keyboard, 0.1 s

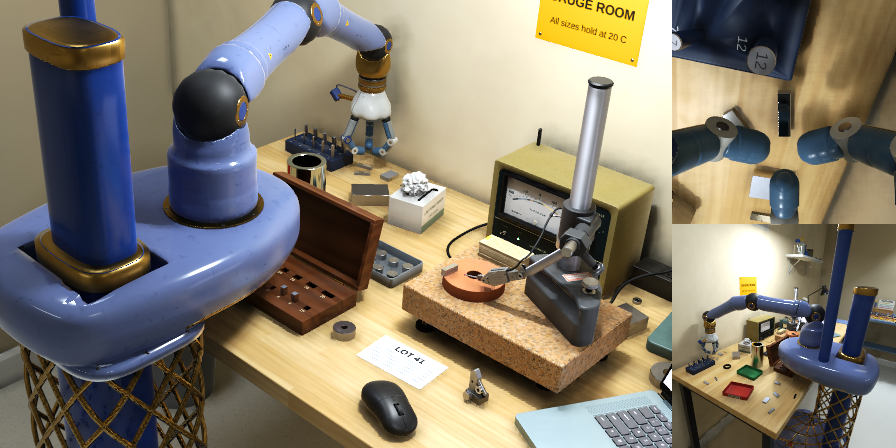R 100 902 1958, 0 100 1, 89 0 46, 19, tips 0 -18 133, 15 9 133, -15 9 133. Base. Camera 942, 2 48 87, 100 -3 0

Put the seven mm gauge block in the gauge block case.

> d4 f9 s2 x1
